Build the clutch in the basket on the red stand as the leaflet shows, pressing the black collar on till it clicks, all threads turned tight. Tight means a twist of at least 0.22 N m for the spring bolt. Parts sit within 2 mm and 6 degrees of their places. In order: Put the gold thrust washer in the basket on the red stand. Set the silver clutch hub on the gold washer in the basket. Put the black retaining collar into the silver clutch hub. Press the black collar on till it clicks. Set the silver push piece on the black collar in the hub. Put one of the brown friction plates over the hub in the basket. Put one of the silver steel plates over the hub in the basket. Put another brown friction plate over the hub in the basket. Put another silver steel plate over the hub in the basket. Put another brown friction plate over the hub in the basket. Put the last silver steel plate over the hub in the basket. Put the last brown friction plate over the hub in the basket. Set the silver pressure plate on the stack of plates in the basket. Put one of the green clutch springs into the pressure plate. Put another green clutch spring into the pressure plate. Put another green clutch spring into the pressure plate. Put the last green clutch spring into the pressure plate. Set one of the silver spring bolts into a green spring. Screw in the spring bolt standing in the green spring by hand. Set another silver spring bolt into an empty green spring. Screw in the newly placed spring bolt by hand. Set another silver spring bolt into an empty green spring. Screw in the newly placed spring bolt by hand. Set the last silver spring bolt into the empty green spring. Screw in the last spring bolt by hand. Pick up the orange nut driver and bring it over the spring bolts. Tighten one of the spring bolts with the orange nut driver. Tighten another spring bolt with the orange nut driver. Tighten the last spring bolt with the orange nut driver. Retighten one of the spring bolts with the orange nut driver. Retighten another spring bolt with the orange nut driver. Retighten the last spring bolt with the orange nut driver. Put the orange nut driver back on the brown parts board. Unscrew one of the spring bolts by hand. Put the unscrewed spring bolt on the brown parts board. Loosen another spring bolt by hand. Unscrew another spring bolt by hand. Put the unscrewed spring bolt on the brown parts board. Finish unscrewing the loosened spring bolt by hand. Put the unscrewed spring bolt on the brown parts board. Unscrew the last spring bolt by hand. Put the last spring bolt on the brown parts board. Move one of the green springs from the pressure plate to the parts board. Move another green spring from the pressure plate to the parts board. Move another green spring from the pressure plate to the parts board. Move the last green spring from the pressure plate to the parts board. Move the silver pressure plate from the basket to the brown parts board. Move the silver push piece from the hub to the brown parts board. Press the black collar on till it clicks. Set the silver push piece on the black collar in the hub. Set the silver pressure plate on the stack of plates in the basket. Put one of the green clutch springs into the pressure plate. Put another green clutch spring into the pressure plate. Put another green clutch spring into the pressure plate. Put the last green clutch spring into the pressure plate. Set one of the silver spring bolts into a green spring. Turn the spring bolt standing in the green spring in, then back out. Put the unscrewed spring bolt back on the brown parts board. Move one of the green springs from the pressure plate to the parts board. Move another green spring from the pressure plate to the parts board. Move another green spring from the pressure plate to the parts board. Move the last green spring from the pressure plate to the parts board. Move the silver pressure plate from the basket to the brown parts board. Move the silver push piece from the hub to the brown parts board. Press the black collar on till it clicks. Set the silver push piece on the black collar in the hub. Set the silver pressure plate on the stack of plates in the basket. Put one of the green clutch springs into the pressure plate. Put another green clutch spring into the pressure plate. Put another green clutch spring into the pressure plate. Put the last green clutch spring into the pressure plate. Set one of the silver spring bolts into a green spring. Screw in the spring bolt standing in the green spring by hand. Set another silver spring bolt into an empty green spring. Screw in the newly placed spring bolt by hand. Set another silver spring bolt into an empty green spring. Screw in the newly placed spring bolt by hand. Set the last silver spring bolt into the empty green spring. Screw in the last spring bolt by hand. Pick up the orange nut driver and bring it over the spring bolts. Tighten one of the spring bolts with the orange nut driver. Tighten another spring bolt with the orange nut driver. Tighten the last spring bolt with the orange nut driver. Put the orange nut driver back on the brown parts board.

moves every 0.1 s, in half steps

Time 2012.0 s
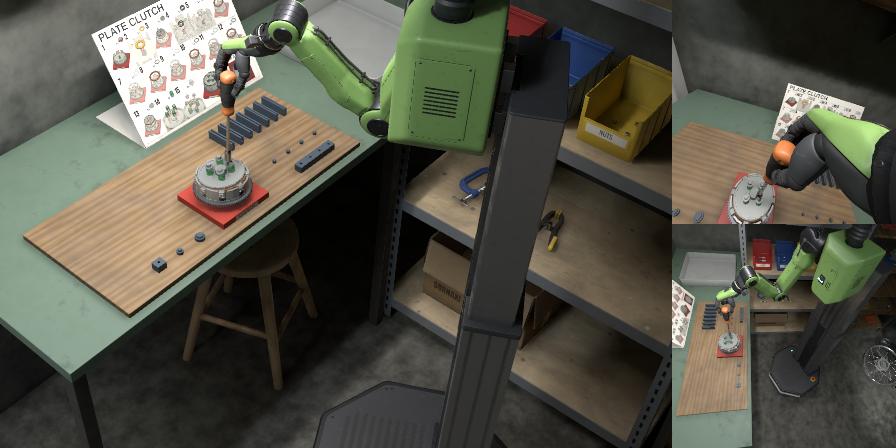C543 R457780659476596483435497576023t515526625i524564625m506563625r490543556e538785647

R498500498502496496500
R496500498502496496500
R496500498502496496500
R496500498502496496500
R498500498502496496500
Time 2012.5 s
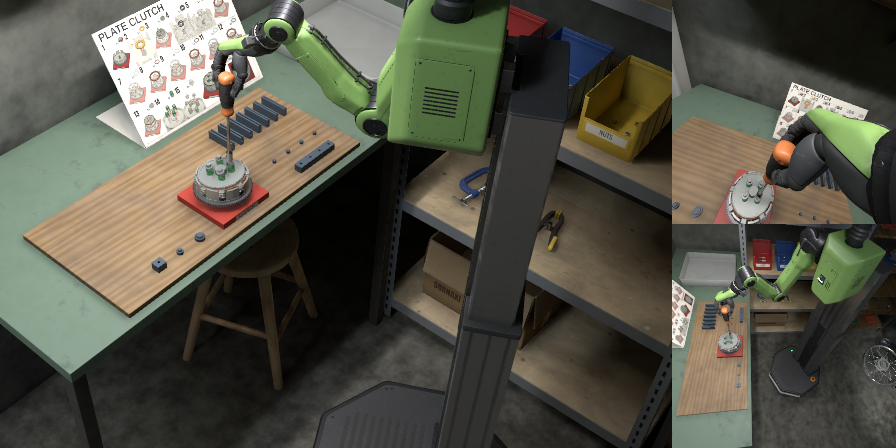C543 R456780659481597484432499574023t515526625i524564625m506563625r490543556e536785647

hold
hold
hold
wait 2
R498500500
R498502502
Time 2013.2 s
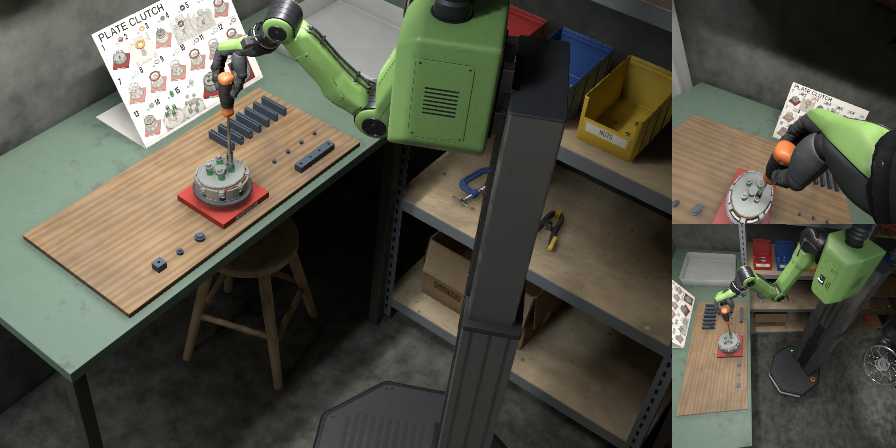C543 R456780659482597484432499573023t515526625i524564625m506563625r490543556e536785647

R500504502
R502506500
R502506500
R502504500
R502502500
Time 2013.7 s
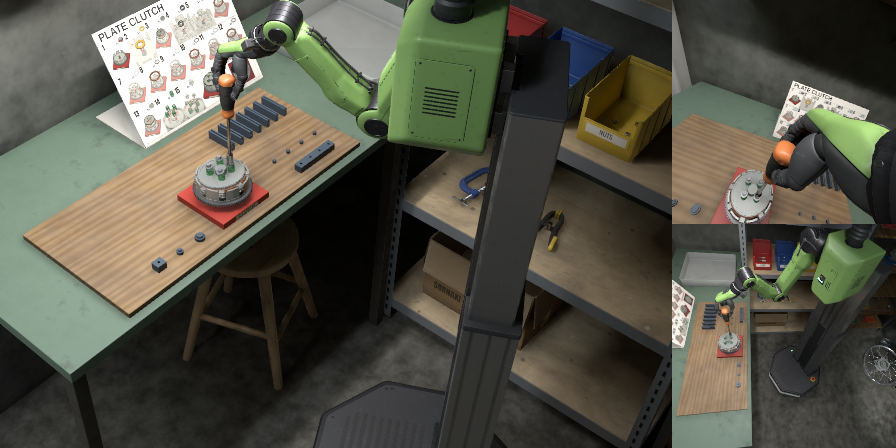C543 R456782659482597484432499573023t515526625i524564625m506563625r490543556e537785647

hold
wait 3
R500502500
R500504500t504519495
R502504500
R504504498
